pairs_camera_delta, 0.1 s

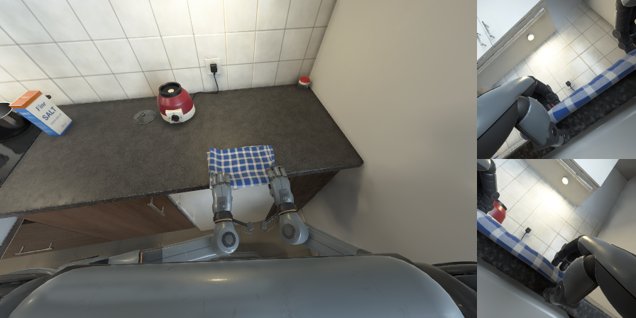R 128 73 663, -12 -33 93, -7 -94 -34, 42, tips 17 19 123, 26 75 124, 6 78 124, -15 75 121. L -56 92 651, -11 -34 93, 8 93 35, 42, tips 17 -17 123, 26 -75 125, 6 -76 125, -15 -75 121. Base. Head -2 55. Camera 1490, 0 -57 -82

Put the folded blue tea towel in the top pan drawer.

R: position x=+1 y=+0 z=-2 rotation rx=-0.1 ry=+0.0 rz=+0.0 grip=-7 thumb thumb_x=+0 thumb_y=+3 thumb_z=+0 index index_x=+0 index_y=-4 index_z=+0 middle middle_x=+0 middle_y=-4 middle_z=+0 ring ring_x=+0 ring_y=-3 ring_z=+0 | L: position x=+0 y=+1 z=-3 rotation rx=-0.1 ry=+0.0 rz=+0.0 grip=-10 thumb thumb_x=+0 thumb_y=-9 thumb_z=-1 index index_x=+0 index_y=+5 index_z=-1 middle middle_x=+0 middle_y=+1 middle_z=-1 ring ring_x=+0 ring_y=+4 ring_z=+0
